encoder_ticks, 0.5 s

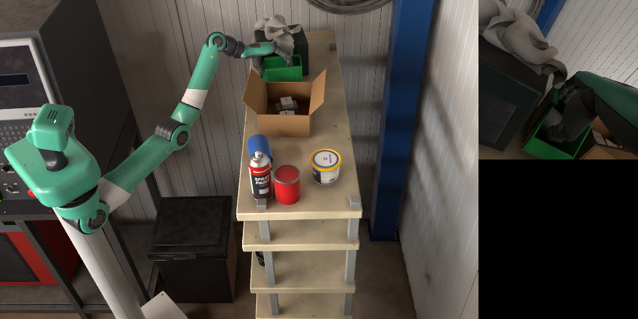R joints -100 88 45 -45 -84 36, 77 878 93, 29 33 -90, 60 67 44, 72, tips 21 12 153, 30 105 155, 6 104 155. Camera 1262 -193 1116, -60 42 -68, 65 75 -12
906,3049,2555,1540,1089,2455,72,21,12,153,30,105,155,6,104,155

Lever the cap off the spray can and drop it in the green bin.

869,3178,2476,1515,1034,2437,73,21,11,153,30,104,155,6,104,155
